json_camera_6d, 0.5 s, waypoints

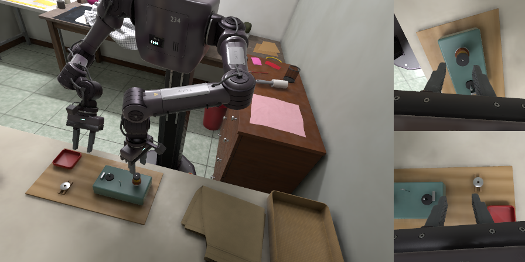R -413 59 815, -20 97 16, -98 -20 -3, 41. L -212 126 809, -16 72 67, -50 53 -69, 44. Camera 840, 17 -72 -67
{"right": {"position": [-0.413, 0.059, 0.815], "rotation": [-0.005, 0.160, -0.987, -0.980, -0.197, -0.027], "gripper": 0.041}, "left": {"position": [-0.212, 0.126, 0.809], "rotation": [0.851, 0.447, -0.274, -0.499, 0.528, -0.687], "gripper": 0.044}}

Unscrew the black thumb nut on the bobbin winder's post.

{"right": {"position": [-0.414, 0.059, 0.815], "rotation": [-0.006, 0.161, -0.987, -0.980, -0.197, -0.026], "gripper": 0.041}, "left": {"position": [-0.223, 0.165, 0.840], "rotation": [0.551, 0.633, -0.544, -0.818, 0.281, -0.502], "gripper": 0.044}}
